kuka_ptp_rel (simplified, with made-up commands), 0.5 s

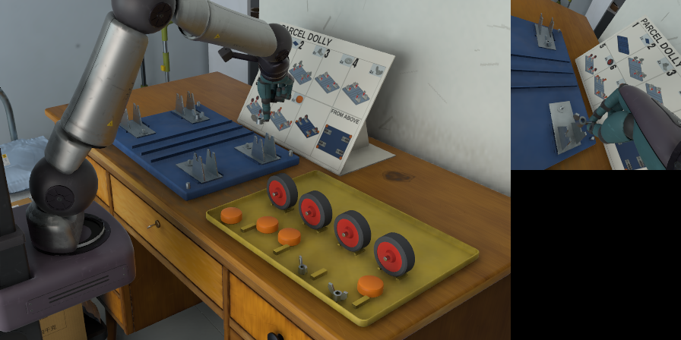R joints 29 27 38 90 17 40 -55, 588 94 133, 0 5 -100, 69 72 4, 0, tips 15 40 125, 17 54 126, 6 46 63, -10 43 56, -22 42 50. Torso joints 523. Base. Camera -258 -977 661, 54 71 -44, 80 -60 0

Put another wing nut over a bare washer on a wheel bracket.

PTP_REL {A1 -4.24, A2 7.00, A3 0.23, A4 0.68, A5 -2.04, A6 -6.11, A7 -2.58}
